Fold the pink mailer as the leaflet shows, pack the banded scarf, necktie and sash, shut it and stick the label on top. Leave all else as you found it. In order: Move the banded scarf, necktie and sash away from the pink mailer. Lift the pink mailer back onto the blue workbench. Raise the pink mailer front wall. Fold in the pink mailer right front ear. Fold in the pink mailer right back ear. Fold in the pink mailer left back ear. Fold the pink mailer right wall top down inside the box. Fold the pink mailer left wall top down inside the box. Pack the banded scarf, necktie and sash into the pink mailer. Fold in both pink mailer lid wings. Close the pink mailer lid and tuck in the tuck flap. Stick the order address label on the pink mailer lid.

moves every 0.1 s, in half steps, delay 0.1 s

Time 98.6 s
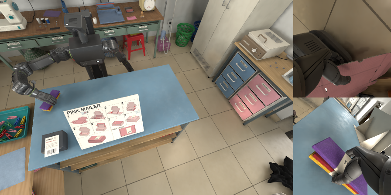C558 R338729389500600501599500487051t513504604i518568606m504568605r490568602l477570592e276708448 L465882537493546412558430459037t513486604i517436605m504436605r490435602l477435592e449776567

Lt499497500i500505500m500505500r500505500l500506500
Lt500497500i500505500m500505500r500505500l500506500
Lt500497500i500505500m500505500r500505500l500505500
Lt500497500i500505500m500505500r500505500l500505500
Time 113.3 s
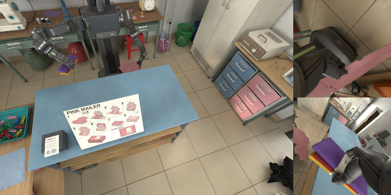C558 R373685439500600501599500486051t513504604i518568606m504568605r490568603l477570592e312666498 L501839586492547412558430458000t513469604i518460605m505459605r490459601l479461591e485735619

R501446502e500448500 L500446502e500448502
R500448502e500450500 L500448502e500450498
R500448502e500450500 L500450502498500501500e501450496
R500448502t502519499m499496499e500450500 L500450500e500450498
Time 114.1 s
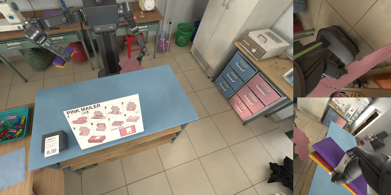C558 R373668439500600500599500486051t514505604i518568606m503568605r490568603l477570592e312649498 L501821586492546412558430458000t513469604i518460605m505459605r490459601l478460591e485717619

R500450502e500452500 L500452500e499452498
R500448502t499518499r500497499e500450500 L500448500e497450503
R501448502e500450500 L500450500e498450501
R501450502e500452500 L500452502t505464478m499512493r501503499l500501500e500452500
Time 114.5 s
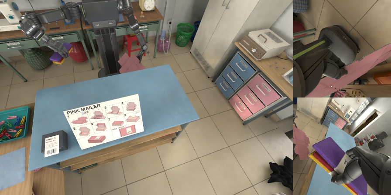C558 R373660439500600500599500486051t514504604i518568606m503568605r490567602l477570592e312641498 L501813586492546412558430458000t513469604i518460605m505459605r490459601l478460591e485709619

R501452504e500456500 L500454502e501454496
R500452502e500454500 L500452500e500452498
R500450502e500452500 L500452500e500450500
R500450502e500452500 L500452500e500452500
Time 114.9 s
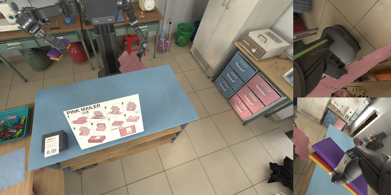C558 R373652439500600501599500486051t514504604i518568606m503568605r490567602l477570592e312633498 L501805586492546412558430458000t513469604i518460605m504459606r490459602l478461591e485701619

R501450504e500454500 L501452502e500452500
R501452504e500454500 L501454502e499454498
R501452502e500454500 L500454502e499454498
R500452502t498519499m501497500e500454500 L500454500e501454496
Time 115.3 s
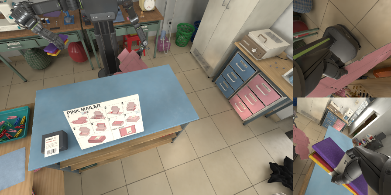C558 R373643439500600501599500486051t514504604i518568606m503568605r490567602l477570592e312624498 L501797586492546412558430458000t513469604i518460605m504459606r490459602l478461591e486693619

R500450502e500452500 L500452500e500450500
R500450502e500452500 L500452500e500452500
R501452502e500454500 L500452502e500452500
R501456504e500458500 L500456502e502456492
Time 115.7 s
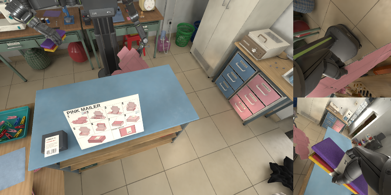C558 R373635439500600500599500486051t512504605i518568606m504569605r490568602l477570592e312616498 L501789586492546412558430458000t513469604i518460605m504459606r490459602l478461591e486685619

R501464504e500464500 L500464502e505460481
R500470502e500470500 L502472500e504470483
R501480502t501518498m500496499e500480500 L500480502m500512492r500502499l499501499e503478488
R501486502 Le500488498
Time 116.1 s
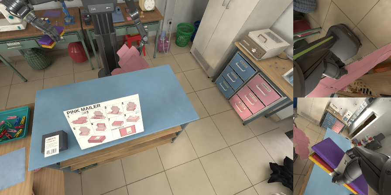C558 R373629439500600501599500486051t512504605i518568606m504569605r490568602l477570592e312609498 L501783586492546412558430458000t513469604i518460605m504459606r490459602l478461591e486677616

hold
hold
hold
R473534508499512498500
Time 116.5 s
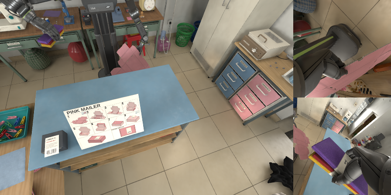C558 R373629439500600500599500486051t513504604i518568606m504568605r490568602l477570592e312609498 L501782586492546412558430458000t513469604i518460605m504459605r490459602l478461591e486677616

R447572514497524495500
R425602518496532491500
R420606521496534491500
R420608521496534491500
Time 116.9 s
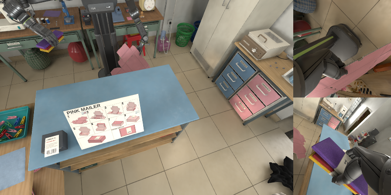C558 R365641441503600499596497473051t513504604i518568606m504568605r490568602l477570592e306611506 L501782586492546412558430458000t513469604i518460605m504459605r490459602l478461591e486677616

R425608520496534493500
R425608518496534493500
R425608518496534493500
R423608520496536491500
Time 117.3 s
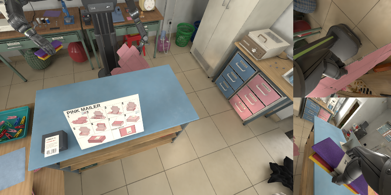C558 R352660444508600495588491454051t513504604i518568606m504568605r490568602l477570592e298611520 L501782587492546412558430458000t513469604i518460605m504459605r490459602l478461591e486677617

R425604518496534493500
R447572514497524495500
R473536508
hold
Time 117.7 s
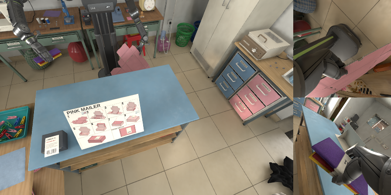C558 R340676446511599492578486439051t513504604i518568606m504568605r490568602l477570592e296609528 L501782587492546412558430458000t513469604i518460605m504459605r490459602l478461591e486677617

Rt502519499
hold
hold
hold
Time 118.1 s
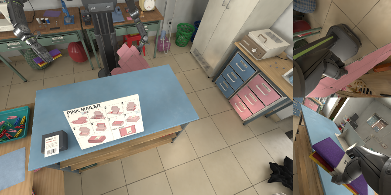C558 R340677446511599491578486439051t514505604i518568606m504568605r490568602l477570592e296609528 L501782586492546412558430458000t513469604i518460605m504459605r490459602l478461591e486677617

R504498501
R506498501
Rt499518499
hold
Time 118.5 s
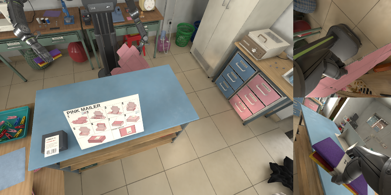C558 R340677446511599492578486439051t514504604i518568606m504568605r490568602l477570592e296609528 L501782586492546412558430458000t513469604i518460605m504459605r490459602l478461591e486677617

hold
hold
B500501500
B500502500
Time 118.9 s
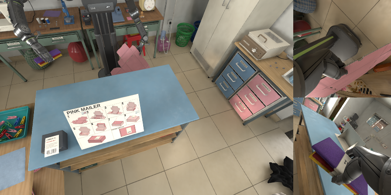C558 R341677446511599492578486439051t513504604i518568606m504568605r490568602l477570592e296609528 L501782587492546412558430458000t513469604i518460605m504459605r490459602l478461591e486677617

L502500500 B500504500
B500506500
B500507500
B500508500
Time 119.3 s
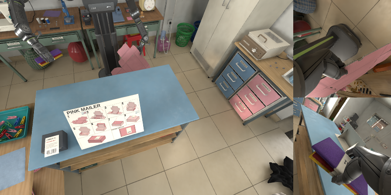C558 R342677447511599492578486439051t513504604i518568606m504568605r490568602l477570592e297609528 L503782587492546412558430458000t513469604i518460605m504459605r490459602l478461591e488677617

B501509500
B501510500
B501511500
B500511500
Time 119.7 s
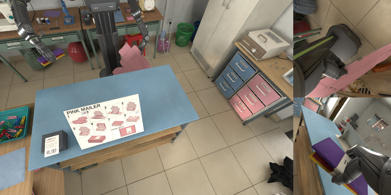C558 R346677448511599492578486439051t513504604i518568606m504568605r490568602l477570592e301609529 L507782588492546412558430458000t513469604i518460605m504459605r490459602l478461591e491677618

B500510500
B500510501
B501510501
B501509500
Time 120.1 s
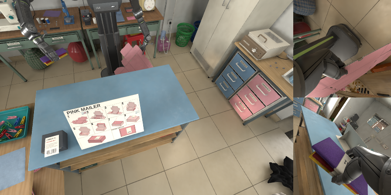C558 R351677449511599491578486439051t513504604i518568606m504568605r490568602l477570592e306609530 L512782589492546412558430458000t513469604i518460605m504459605r490459602l478461591e497677619

B500508500
B500507500
B500505500
Lt505463477r500501500 B500503500
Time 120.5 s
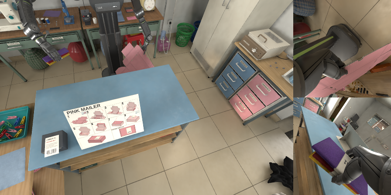C558 R354677450511599492578486439051t513504604i518568606m504568605r490568602l477570592e309609531 L514782590492546412558430458000t513469604i518460605m504459605r490459602l478461591e499677620

hold
B500501500
B500502500
Lm501513491r501503499 B501503500
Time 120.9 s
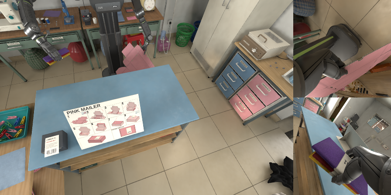C558 R354677450511599492578486439051t513504604i518568606m504568605r490568602l477570592e310609531 L515782590492546412558430458000t513469604i518459605m504459605r489459602l478461591e500677620

B501505500
B500506500
B500508500
B500509500
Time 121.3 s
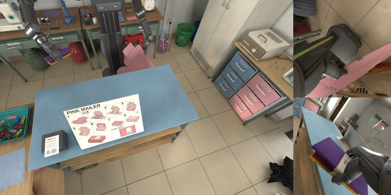C558 R356677450511599492578486439051t513504604i518568606m504568605r490568602l477570592e311609532 L517782591492546412558430458000t513469604i518460605m503459605r490459602l478461591e502677620

Lm501512492r500501500l501500500 B501510500
B501510500
B501510500
R502498500 Lr500503499 B500510500
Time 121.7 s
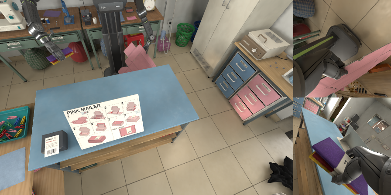C558 R360677451511599492578486439051t513504604i518568606m504568605r490568602l477570592e315609532 L521782592492546412558430458000t513469604i518459605m504459605r490459603l478461591e505677621

B500511500
B500510500
Lr501504498l499499500 B500509500
B500508500
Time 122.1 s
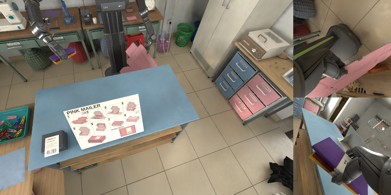C558 R364677453511599492578486439051t513504604i518568606m504568605r490568602l477570592e319609534 L525782593492546412558430458000t513469604i518459605m504459605r489459603l478461591e510677623

B501508500
B501506500
B500505500
Rt499519499
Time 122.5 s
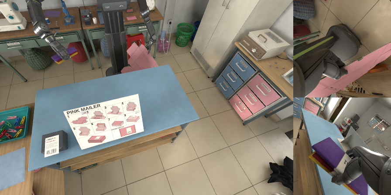C558 R367677453511599492578486439051t513504604i518568606m504568605r490568602l477570592e322609534 L528782593492546412558430458000t513469604i518459605m504459605r490459602l477460591e513677623

hold
B500501501
B500502500
B501504500
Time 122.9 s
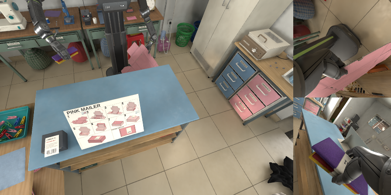C558 R368677453511599492578486439051t513504605i518568606m504568605r490568602l477570592e323609535 L528782594492546412558430458000t513469604i518459605m504459605r490459602l477460591e513677624

B501506500
B500507500
B500508500
B500509500
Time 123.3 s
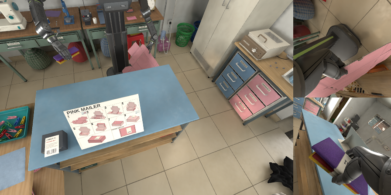C558 R371677454511599492578486439051t513504605i518568606m504568605r490568602l477570592e325609535 L531782594492546412558430458000t513469604i518459605m504459605r490459602l477460591e515677624

B501510500
B501510500
B501511501
B500511501
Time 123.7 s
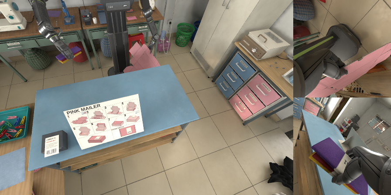C558 R374677455511599492578486439051t513504605i518568606m504568605r490568602l477570592e329609536 L535782595492546412558430458000t513469604i518459605m504459605r490459602l477460591e519677625

B500510500
B500509500
B500509500
B501508500
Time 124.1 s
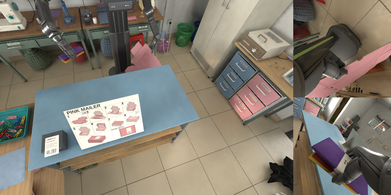C558 R379677456511599492578486439051t513504605i518568606m504568605r490568602l477570592e333609537 L539782597492546412558430458000t513469604i518459605m504459605r490459602l477460591e523677626

B501507500
B500505500
B500504500
hold
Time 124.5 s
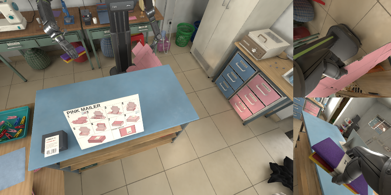C558 R381677456511599492578486439051t513504605i518568606m504568605r490568602l477570592e336609538 L542782597492546412558430458000t513469604i518459605m504459605r490459602l477460591e526677627

hold
B500501500
B500503500
B500505500
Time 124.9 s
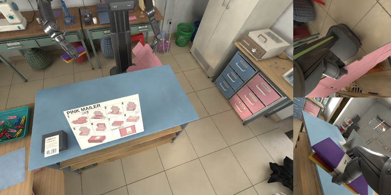C558 R382677457511599492578486439051t513504605i518568606m504568605r490568602l477570592e337609538 L542782597492546412558430458000t513469604i518459605m504459605r490459602l477460591e527677627

B500506500
Rt501519499 B500508500
B500509500
B501510500
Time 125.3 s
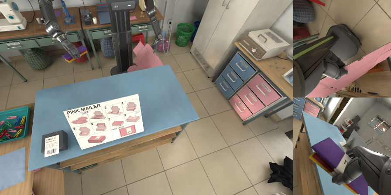C558 R384677458511599492578486439051t513504605i518568606m504568605r490568602l477570592e339609539 L545782598492546412558430458000t513469604i518459605m504459605r490459602l477460591e529677628

B501510500
Li497520489 B501510500
B500510500
B500511500
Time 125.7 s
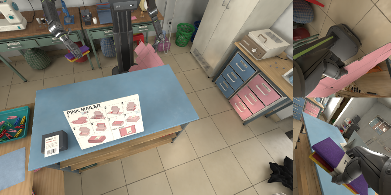C558 R389677458511599492578486439051t513504605i518568606m504568605r490568602l477570592e343609540 L549782599492546412558430458000t513469604i518459605m504459605r490459602l477460591e533677629

B500511500
B501509500
B501508501
B500507501
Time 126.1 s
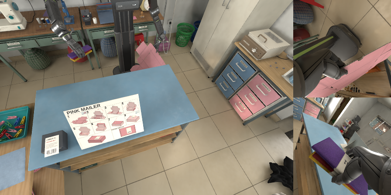C558 R393677460511599491578486439051t513504605i518568606m504568605r490568602l477570592e347609541 L553782600492546412558430459000t513469604i518459605m504459605r490459602l477460591e537677630

B500506500
B500504500
B500503500
hold
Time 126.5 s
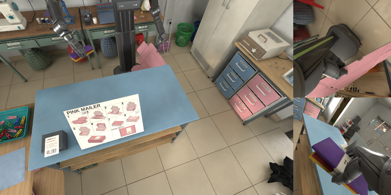C558 R395677460511599492578486439051t513504605i518568606m504568605r490568602l477570592e350609541 L555782601493546412558430459000t513469604i518459605m504459605r490459602l477460591e540677631

B500501500
B500502500
B500504500
B501506500
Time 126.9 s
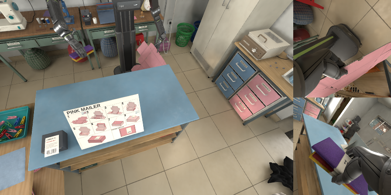C558 R395677460511599492578486439051t513504605i518568606m504568605r490568602l477570592e350609541 L556782601493546412558430459000t513469604i518459605m504459605r490459602l477460591e540677631

B501507500
B500508500
B500509500
B501510500
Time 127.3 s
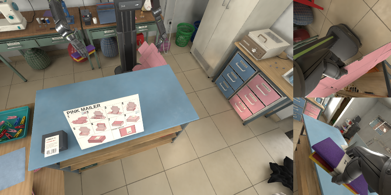C558 R399677461511599492578486439051t513504605i518568606m504568605r490568602l477570592e353609542 L559782602493546412558430459000t513469604i518459605m504459605r490459602l477460591e543677632

B501510500
B500511500
B500511500
B501510500
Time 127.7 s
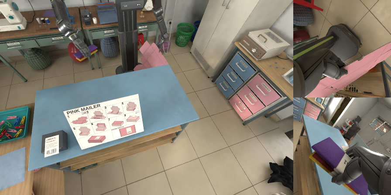C558 R403677462511599492578486439051t513504605i518568606m504568605r490568602l477570592e357609543 L563782603493546412558430458000t513469604i518459605m504459605r490459602l477460591e547677633

B501509500
B500509500
B500508500
B500507500
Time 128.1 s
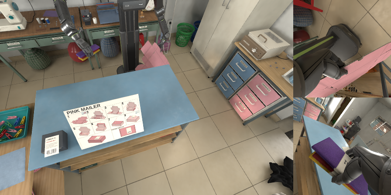C558 R407677463511599492578486439051t513504605i518568606m504568605r490568602l477570592e361609544 L567782604493546412558430459000t513469604i518459605m504459605r490459602l477460591e551677634

B500505500
B500504500
hold
hold
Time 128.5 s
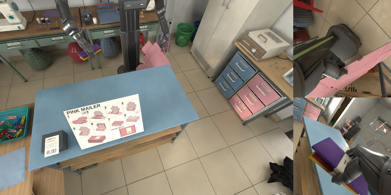C558 R409677464511599492578486439051t513504605i518568606m504568605r490568602l477570592e363609545 L569782605493546412558430459000t513469604i518459605m504459605r490459602l477460591e553677634

B500501500
B500503500
B500505501
B501506501
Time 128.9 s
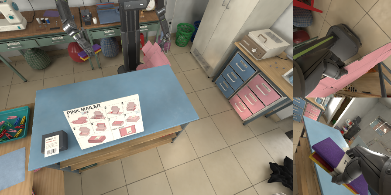C558 R409677464511599492578486439051t513504605i518568606m504568605r490568602l477570592e364609545 L569782605493546412558430459000t513469604i518459605m504459605r490459602l477460591e554677635

B501508500
B501509500
B500510500
B500510500
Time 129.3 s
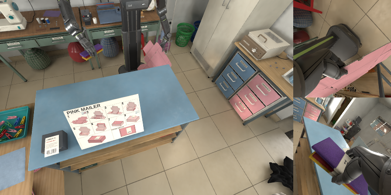C558 R413677464511599492579486440051t513504605i518568606m504568605r490568602l477570592e367609545 L573782606493546412558430459000t513469604i518459605m504459605r490459602l477460591e557677635

B500510500
B501510500
B501511500
B500511500
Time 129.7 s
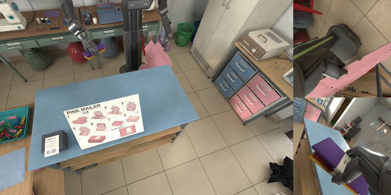C558 R417677466511599492578486440051t513504605i518568606m504568605r490568602l477570592e372609547 L577782607493546412558430459000t513469604i518459605m504459605r490459602l477460591e562677637

Rt499518498m499497500r501497500 B500509500
B500508500
B501507500
B500506500
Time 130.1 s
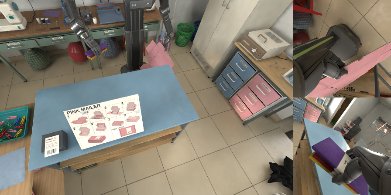C558 R421677467511599492579486440051t513505604i518568606m503569605r490568602l477570592e375609548 L581782608493546412558430459000t513469604i518459605m504459605r490459602l477460591e565677637

B500505500
hold
hold
B500501500
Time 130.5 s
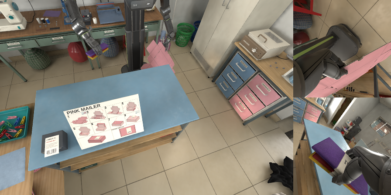C558 R423677467511599492579486440051t512505604i518568606m503569605r490568602l477570592e377609548 L582782608493546412558430459000t513469604i518459605m504459605r490459602l477460591e567677638

Lr501505498 B500502500
B501504500
Rt501518499r500497500 B501506500
B500507500
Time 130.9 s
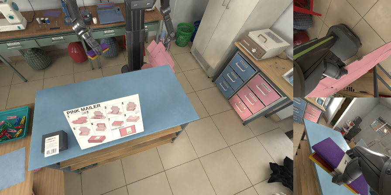C558 R423677467511599492578486440051t512505604i518568606m503569605r490568602l477570592e378609548 L583782608493546412558430459000t513469604i518459605m504459605r490460602l477460591e568677638

B500508501
B500509501
B501510500
B501510500
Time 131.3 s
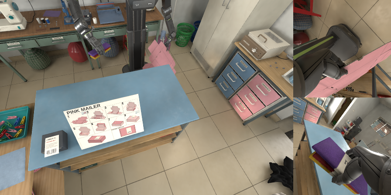C558 R427677468511599492579486440051t513505604i518568606m503569605r490568602l477570592e382609549 L587782610493546412558430459000t513469604i518459605m504459605r490460602l477460591e572677639

B501511500
B500511500
B500510500
B500509500
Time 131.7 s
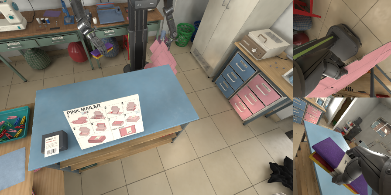C558 R431677469511599492579486440051t513505604i518568606m503569605r490568602l477570592e386609550 L591782611493546412558430459000t513469604i518459605m504459605r490460602l477460591e575677640

B500509500
B501508500
B501507500
B500505500
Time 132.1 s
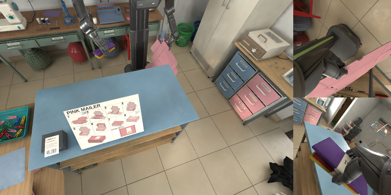C558 R435677470511599492579486440051t513505604i518568606m503569605r490568602l477570592e389609551 L594782612493546412558430459000t513469604i518459605m504459605r490460602l477460591e579677641

B500504500
hold
hold
B500501500
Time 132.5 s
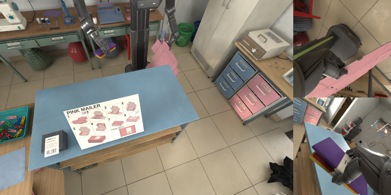C558 R436677471511599492579486440051t513505604i518568606m503569605r490568602l477570592e391609551 L596782612493546412558430459000t513469604i518459605m504459605r490460602l477460591e580677642

B500503500
Rt502518499m501496499r500497500 B500505500
B500506500
B500508500
